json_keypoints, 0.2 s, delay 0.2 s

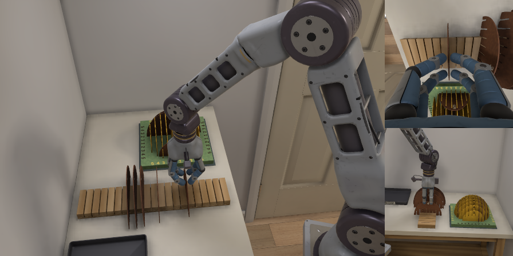R 743 -150 90, -1 0 -100, 94 34 -1, 5, tips 18 -11 146, 18 10 146, -18 11 147, -18 -11 146. Base. Camera 566 536 854, 17 -75 -64, -97 -23 0
{"arm": {"points": [743.8, -150.2, 209.7, 730.8, -154.4, 89.8, 754.5, -145.9, 89.6], "thumb": [18.4, -10.9, 146.2], "index": [18.4, 10.3, 146.4], "middle": [-18.4, 10.7, 146.8], "ring": [-18.4, -10.7, 146.3]}, "base": [0.0, 0.0, 0.000]}

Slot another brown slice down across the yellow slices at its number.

{"arm": {"points": [743.6, -150.2, 202.7, 732.0, -154.0, 82.8, 753.2, -146.4, 82.6], "thumb": [18.4, -8.4, 146.2], "index": [18.4, 7.3, 146.4], "middle": [-18.4, 6.7, 146.8], "ring": [-18.4, -8.2, 146.3]}, "base": [0.1, 0.0, 0.000]}
